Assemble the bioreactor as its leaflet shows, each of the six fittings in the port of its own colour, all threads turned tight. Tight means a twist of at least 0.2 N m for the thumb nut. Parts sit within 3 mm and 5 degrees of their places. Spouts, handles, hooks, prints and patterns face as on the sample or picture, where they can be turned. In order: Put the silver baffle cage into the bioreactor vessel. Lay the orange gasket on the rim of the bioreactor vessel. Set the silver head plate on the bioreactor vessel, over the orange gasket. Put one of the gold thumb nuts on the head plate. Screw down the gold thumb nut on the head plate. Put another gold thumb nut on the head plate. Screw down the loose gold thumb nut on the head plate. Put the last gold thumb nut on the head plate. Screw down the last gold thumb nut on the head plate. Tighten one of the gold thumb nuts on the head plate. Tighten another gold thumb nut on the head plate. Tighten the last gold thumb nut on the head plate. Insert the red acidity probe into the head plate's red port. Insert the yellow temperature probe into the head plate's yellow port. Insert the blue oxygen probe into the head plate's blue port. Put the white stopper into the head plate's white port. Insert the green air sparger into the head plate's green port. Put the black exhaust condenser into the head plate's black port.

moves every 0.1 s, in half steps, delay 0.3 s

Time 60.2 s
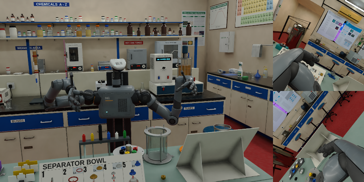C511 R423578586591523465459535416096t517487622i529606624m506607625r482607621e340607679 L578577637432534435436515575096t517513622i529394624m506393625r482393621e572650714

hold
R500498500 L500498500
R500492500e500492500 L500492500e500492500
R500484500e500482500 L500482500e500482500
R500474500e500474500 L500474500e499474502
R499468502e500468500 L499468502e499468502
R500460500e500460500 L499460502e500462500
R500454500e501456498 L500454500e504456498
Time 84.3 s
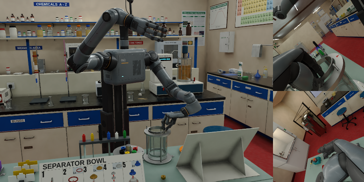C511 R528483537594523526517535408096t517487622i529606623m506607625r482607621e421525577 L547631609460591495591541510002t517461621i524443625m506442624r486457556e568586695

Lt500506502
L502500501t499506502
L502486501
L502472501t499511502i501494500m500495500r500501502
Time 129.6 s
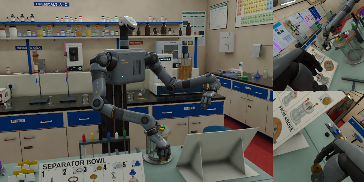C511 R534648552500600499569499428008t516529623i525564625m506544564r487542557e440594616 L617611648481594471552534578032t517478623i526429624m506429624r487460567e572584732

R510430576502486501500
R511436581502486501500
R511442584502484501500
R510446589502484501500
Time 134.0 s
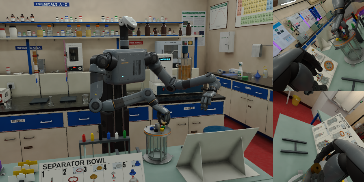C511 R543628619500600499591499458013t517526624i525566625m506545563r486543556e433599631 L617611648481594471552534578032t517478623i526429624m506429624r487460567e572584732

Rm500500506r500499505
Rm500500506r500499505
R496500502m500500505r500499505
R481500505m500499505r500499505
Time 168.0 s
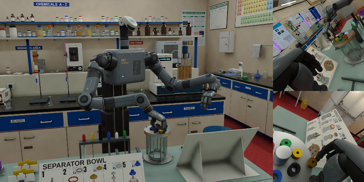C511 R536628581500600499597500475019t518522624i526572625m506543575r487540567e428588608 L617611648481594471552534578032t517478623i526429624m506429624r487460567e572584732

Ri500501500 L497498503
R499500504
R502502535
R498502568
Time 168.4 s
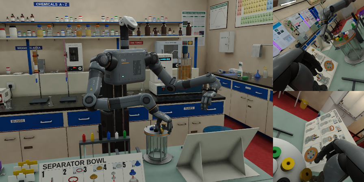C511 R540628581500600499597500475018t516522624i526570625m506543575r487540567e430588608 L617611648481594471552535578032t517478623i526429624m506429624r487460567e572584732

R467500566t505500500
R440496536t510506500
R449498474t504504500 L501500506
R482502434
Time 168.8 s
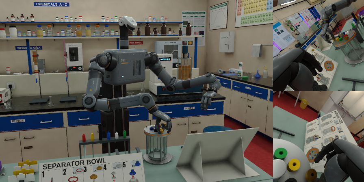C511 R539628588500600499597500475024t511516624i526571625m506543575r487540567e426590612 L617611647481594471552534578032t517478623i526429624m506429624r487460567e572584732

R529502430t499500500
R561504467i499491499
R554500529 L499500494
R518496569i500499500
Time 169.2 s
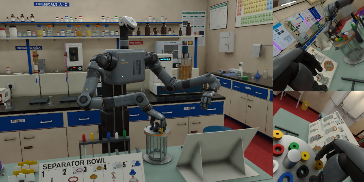C511 R532628583500600499597500475020t518522624i526576626m506543575r487540567e424588609 L617611649481594471552535578032t517478623i526429624m506429624r487460567e572584732

R468496567
R438496534t509508500 L498496509
R448500472 L501498506
R483502432
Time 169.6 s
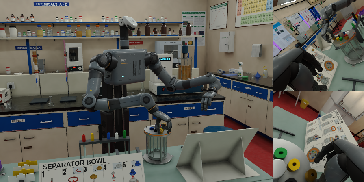C511 R539628589500600499597500475025t511516623i526570625m506543575r487540567e426590612 L617611647481594471552534578032t517478623i526429624m506429624r487460567e572584731

R529502430t500500501 L501502493
R561504467i499491499
R552500528t499499500
R517496568i500499500
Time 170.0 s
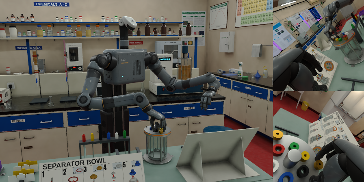C511 R532627583500600499597500475020t518523623i526575626m506543575r487540567e423588609 L617610649481594471552535578032t517478623i526429624m506429624r487460567e572584732

R470496568i500501500
R440496536t509507500i500501500 L499498507
R448500472
R483502432
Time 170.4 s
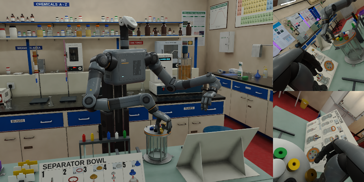C511 R539628588500600499597500475024t511516624i526570625m506543575r487540567e426590612 L617611647481594471552534578032t517478623i526429624m506429624r487460567e572584732

R529502430
R561504467t499500500i499491499
R553500530 L498500496
R517496571i500499500
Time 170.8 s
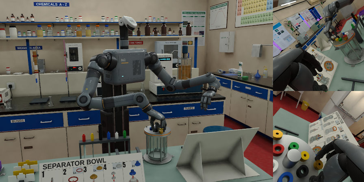C511 R532628583500600499597500475021t518522623i526575626m506543575r487540567e423587609 L617611649481594471552535578032t517478623i526429624m506429624r487460567e572584732

R468496567 L499498507
R438496534t510507500
R448500472 L501500506
R483502432
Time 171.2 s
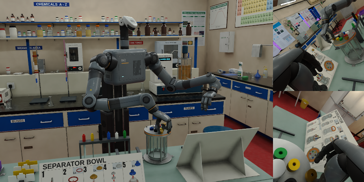C511 R539628589500600499597500475024t511516624i526570625m506543575r487540567e426590611 L617611647481594471552534578032t517478623i526429624m506429624r487460567e572584732

R529502430t500501500 L501500493
R559504469t499500500i499491499
R551500529i500498499
R517496568
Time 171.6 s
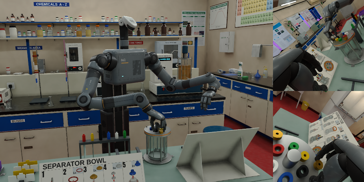C511 R532628583500600499597500475020t518522623i526575626m506543575r487540567e423587608 L617611649481594471552535578032t517478623i526429624m506429624r487460567e572584732

R470496568i500501500
R440496536t509508500 L499498507
R448500472t503504500
R483502432
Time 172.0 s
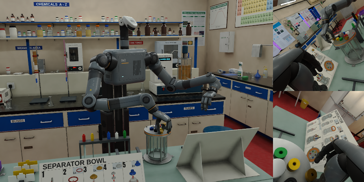C511 R539628589500600500597500475024t512516623i526570624m506543575r487540567e426590611 L617611647481594471552534578032t517478623i526429624m506429624r487460567e572584732

R529502430
R559502469t499499500i499491499
R553498530 L498500496
R518496569i500499500
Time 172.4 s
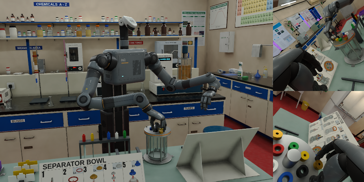C511 R532628583500600499597500475020t518523623i526575625m506543575r487540567e423587608 L617610649481594471552535578032t517478623i526429624m506429624r487460567e572584732

R468498567 L499498507
R438496534t509508500e434494518
R448500472 L501500506
R478502433
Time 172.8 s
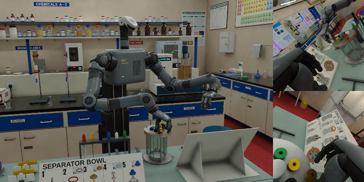C511 R539628589500600499597500475025t511515623i526570625m506543575r487540567e426590611 L617611647481594471552534578032t517478623i526429624m506429624r487460567e572584732

R491502433 L501502493
R491504464t499500500i499490499
R494500492i499494499 L497498495
Ri500499500
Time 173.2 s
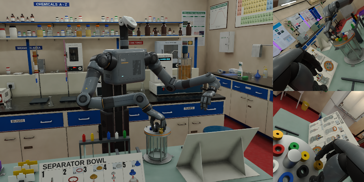C511 R531627584500600499597499475021t518523623i526577626m506543575r487540567e420586608 L617611649481594471552535578032t517478623i526429624m506429624r487460567e572584732

R501498506i500501500 L499498507
hold
R521502499
R555502499
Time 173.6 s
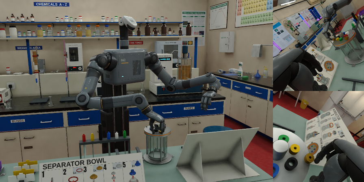C511 R530627581500600499597499475017t517522623i526569625m506543575r487540567e420586608 L617610647481594471552534578032t517478623i526429624m506429624r487460567e572584732

R563500518
R538498552
R493498562
R452498549t508505500
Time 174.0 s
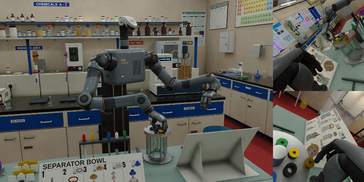C511 R537628582500600499597500474018t517523623i526570625m506543575r487540567e428587607 L617610647481594471552534578032t517478623i526429624m506429624r487460567e572584732

R443496503t508507500 L501498506
R464500452t502502500 L500500503
R507502438 L501502496
R544504446t499499500 L501502493
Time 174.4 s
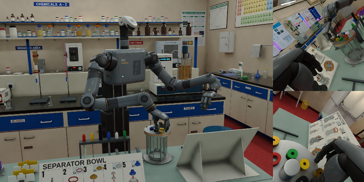C511 R533628591500600499597500475019t516522623i526570625m506543575r487540567e421588611 L617611648481594471552534578032t517478623i526429624m506429624r487460567e572584732

R554502498i500495499 L499500492
R532498549i500499500 L498500499
R494496565
R455496551 L498498509
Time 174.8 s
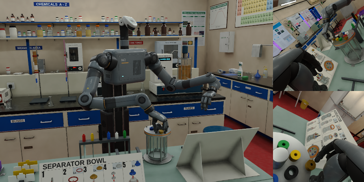C511 R538628581500600500597500475018t517523623i526571625m506543575r487540567e428587607 L617611647481594471552534578032t517478623i526429624m506429624r487460567e572584732

R446498502t505507500
R467502452t501502500 L502500501
R507502438 L499500494
R542502449
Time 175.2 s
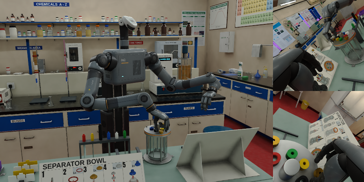C511 R535628590500600499597500475020t516520623i526571625m506543575r487540567e424589611 L617611648481594471552534578032t517478623i526429624m506429624r487460567e572584732

R553502502i500495499
R532498549i500499500
R495496563
R457498550 L501498506
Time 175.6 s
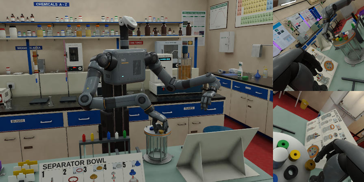C511 R537628581500600500597500475018t517523623i526571625m506543575r487540567e428587607 L617611647481594471552534578032t517478623i526429624m506429624r487460567e572584732

R448498501t506506500
R467500452t502502500 L500500500
R505502440t500501500
R541504451t499499500
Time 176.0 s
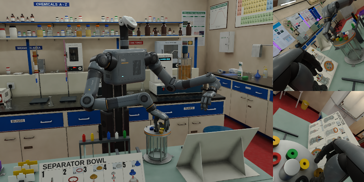C511 R535628590500600499597500475019t516521623i526571625m506543575r487540567e424589611 L617611648481594471552534578032t517478623i526429624m506429624r487460567e572584732

R553502502i499495499
R533498548i500499500 L500500500
R495496560
R457498550t507503500
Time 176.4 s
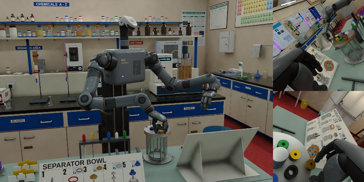C511 R537628582500600500597500475018t517522623i526571625m506543575r487540567e428587607 L617611647481594471552534578032t517478623i526429624m506429624r487460567e572584732

R448498501t506506500
R467500455t502502500 L499500502
R506502443t500501500 L500500497
R541502451t499500500
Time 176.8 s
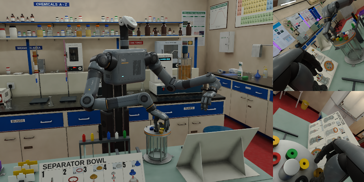C511 R534628591500600499597500475019t516521623i526570625m506543575r487540567e421588611 L617611648481594471552535578032t517478623i526429624m506429624r487460567e572584732

R551502501i499495499
R532498547i500499500
R495496560
R459498547t507504500
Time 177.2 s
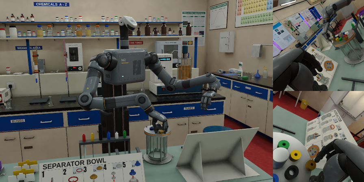C511 R537628582500600500597500475018t517522623i526571625m506543575r487540567e428587607 L617611647481594471552534578032t517478623i526429624m506429624r487460567e572584732

R448498501t506506500
R467500455t501501500
R506502443
R541504453
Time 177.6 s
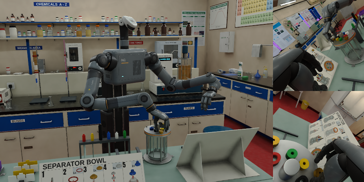C511 R534628590500600499597500475019t517522623i526570625m506543575r487540567e421588611 L617611648481594471552535578032t517478623i526429624m506429624r487460567e572584732

R550502502i500496499
R532498547
R502496548
R481496520t506505500i500501500
